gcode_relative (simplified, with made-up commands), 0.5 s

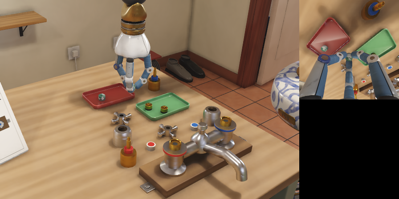R 556 -204 61, 0 1 -100, -42 91 1, 14, tips 0 -15 146, 13 7 145, -13 7 146. Camera 970 632 556, -42 -76 -50, -88 47 4

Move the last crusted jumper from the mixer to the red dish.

G91 G1 X17.8 Y-48.3 Z-21.4 A0.0 B0.0 C0.0 S0.0
